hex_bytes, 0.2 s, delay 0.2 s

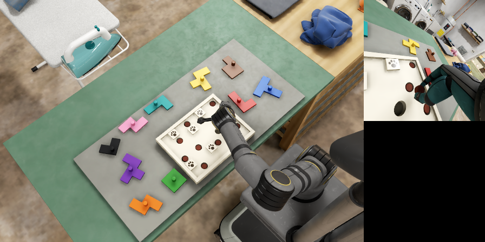R 116 1248 665, 0 100 0, 26 0 97, 9, tips 13 23 104, 13 52 105, 5 38 53. Base. Camera 1323, -3 89 46, 100 3 0

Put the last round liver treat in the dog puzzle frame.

8167C5848800800800FFF800800800800800800800800800800800800
